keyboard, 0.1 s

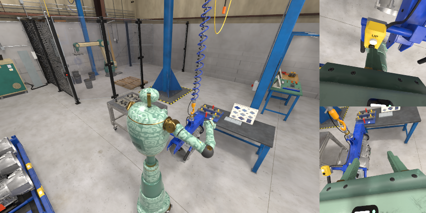R 515 868 1116, 37 58 73, 90 -1 -45, 75. L 65 1165 1503, -1 100 -1, 78 0 -62, 0. Base. Camera 1616, 0 50 86, 100 0 0

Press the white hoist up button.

L> d1 f9 w1
